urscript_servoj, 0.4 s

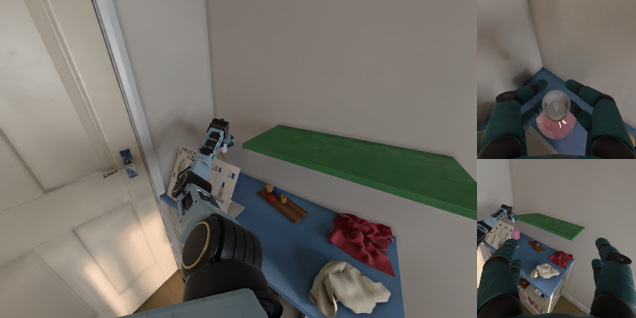R joints 50 30 6 130 99 -81 83, 373 -103 524, 30 95 -10, 95 -28 15, 112, tips 19 -66 131, 19 66 131, -19 66 131, -19 -66 131. L joints -44 63 89 64 37 -66 107, 144 919 281, 14 76 -64, 98 -18 0, 25, tips 19 21 131, 19 -21 131, -19 -23 132, -19 23 131. Torso joints 654. Base. Head 79 28. Camera 68 88 623, 17 87 -47, 98 -19 0
servoj([0.8691, 0.5208, 0.1019, 2.2659, 1.7299, -1.4217, 1.4520]) # right
rq_move(0) # right
set_thumb([0.019, -0.066, 0.131]) # right
set_index([0.019, 0.066, 0.131]) # right
set_middle([-0.019, 0.066, 0.131]) # right
set_ring([-0.019, -0.066, 0.131]) # right
servoj([-0.7766, 1.0960, 1.5573, 1.1098, 0.6385, -1.1575, 1.8723]) # left
rq_move(197) # left
set_thumb([0.019, 0.021, 0.131]) # left
set_index([0.019, -0.021, 0.131]) # left
set_middle([-0.019, -0.023, 0.132]) # left
set_ring([-0.019, 0.023, 0.131]) # left
set_torso([0.654])
set_base([0.000, 0.000, 0.0000])
set_head([1.3818, 0.4918])

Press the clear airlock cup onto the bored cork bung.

servoj([0.8745, 0.5210, 0.0977, 2.2640, 1.7282, -1.4209, 1.4545]) # right
servoj([-0.7747, 1.0952, 1.5507, 1.1022, 0.6393, -1.1523, 1.8727]) # left
rq_move(132) # left
set_thumb([0.019, 0.038, 0.131]) # left
set_index([0.019, -0.033, 0.132]) # left
set_middle([-0.019, -0.036, 0.133]) # left
set_ring([-0.019, 0.036, 0.132]) # left
set_base([0.000, 0.000, -0.0001])
